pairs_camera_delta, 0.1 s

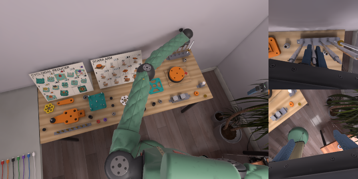R 735 26 891, 0 35 94, 100 8 -3, 110. L 403 -391 1370, 0 13 99, 100 0 0, 12. Base. Camera 1329, 0 -35 -94

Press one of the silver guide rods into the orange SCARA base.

R: position x=+0 y=+0 z=+0 | L: position x=+0 y=+0 z=+0 grip=-12 | base forward=+0 left=+0 turn_left=+0.0
